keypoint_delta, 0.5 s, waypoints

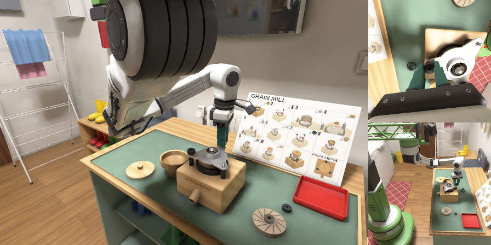R 127 340 643, 0 100 1, -40 1 -92, 26. Camera 516, -1 38 92, 100 3 0

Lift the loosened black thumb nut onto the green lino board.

R514476498497501490501500510
